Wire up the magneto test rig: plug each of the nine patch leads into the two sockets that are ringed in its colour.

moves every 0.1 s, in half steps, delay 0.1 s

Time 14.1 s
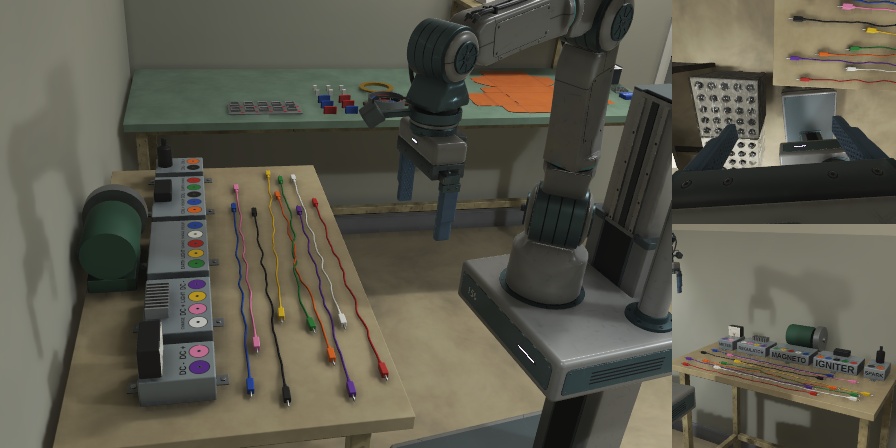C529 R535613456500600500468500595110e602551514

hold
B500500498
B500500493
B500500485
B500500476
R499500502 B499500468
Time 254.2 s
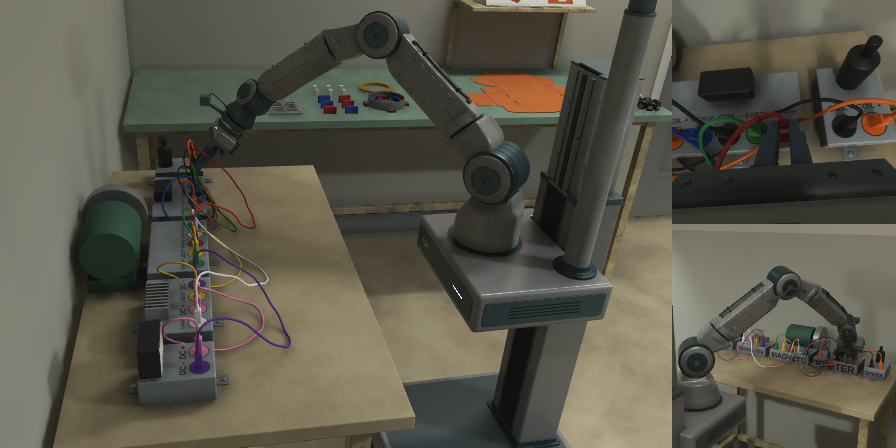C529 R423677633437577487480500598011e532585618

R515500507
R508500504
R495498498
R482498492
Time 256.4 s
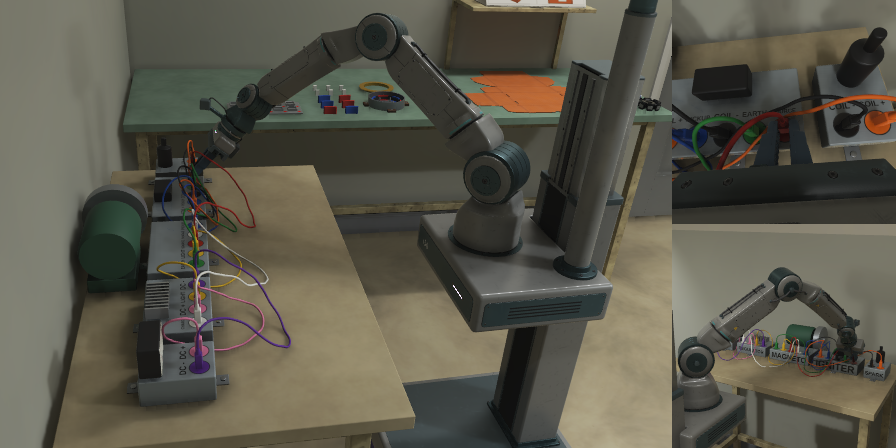C529 R421680632436576488481500598011e530588619

R500524500
R499526498
R499528498
R499530498
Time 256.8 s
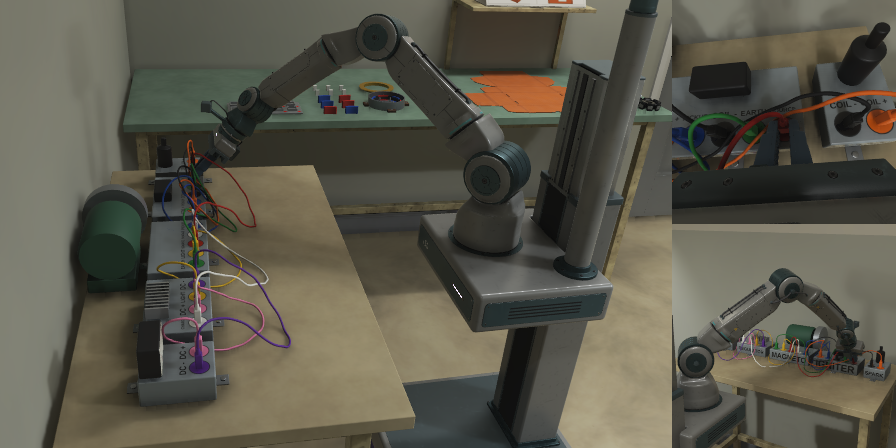C529 R421681632435575488482499598011e530588620

R499536498
R499540498
R498504501499500498500
R498504501500500496500
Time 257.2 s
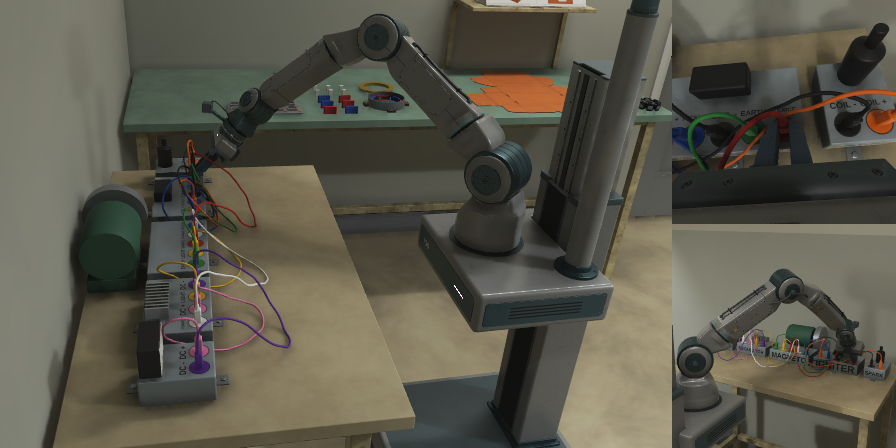C529 R421681632434574488482499598011e531589621

hold
hold
hold
hold
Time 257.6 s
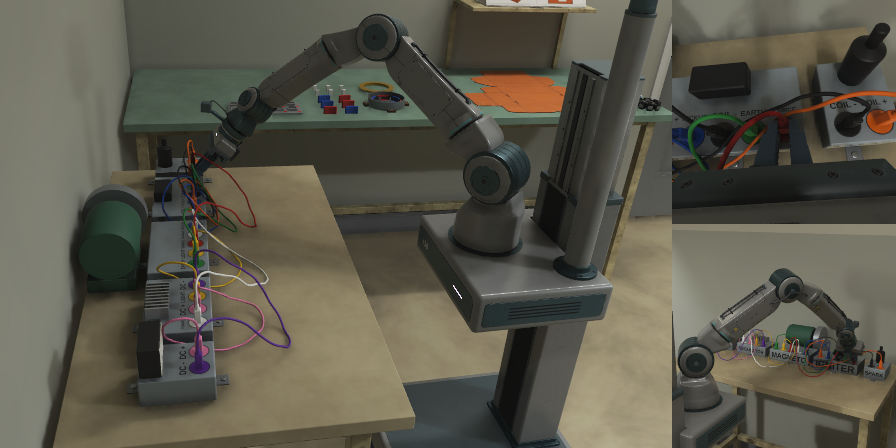C529 R421681632436576488482499598011e530588619

R499500498499500496500
R499496498
hold
hold
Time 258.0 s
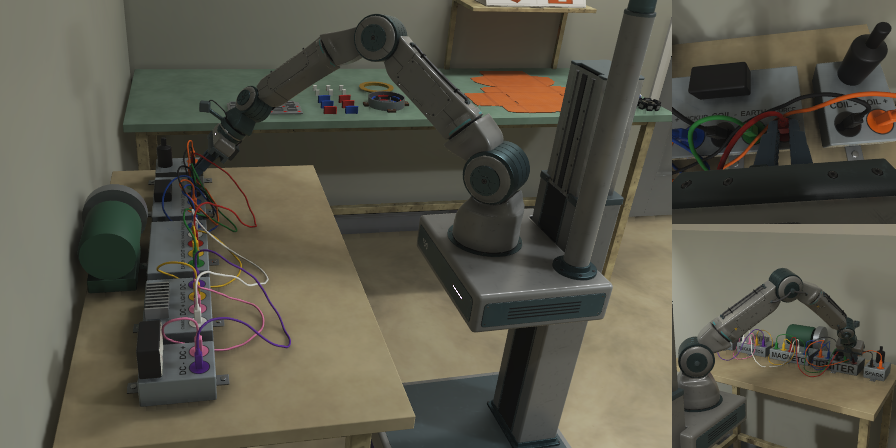C529 R421681632437577488482500598011e529588618

R500498500500500500500
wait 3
R500498500500500500510
R502498499500500500508
R502500499
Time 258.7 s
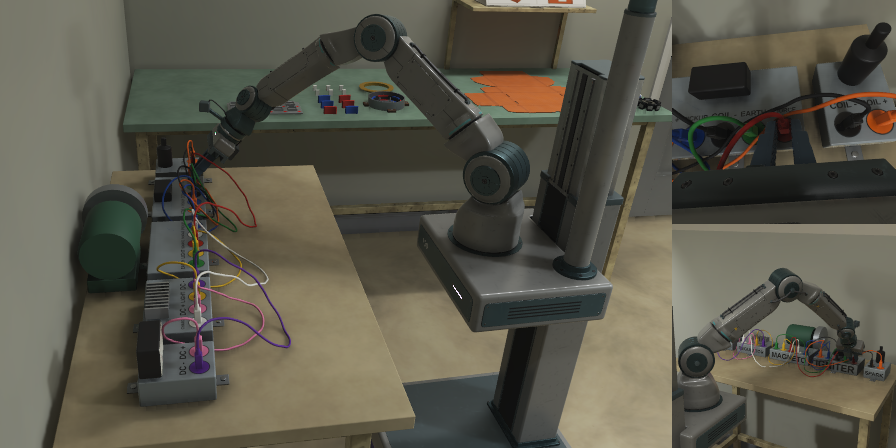C529 R421680632437577488482500598019e529588618

hold
R503500501
R511486502
R523470504
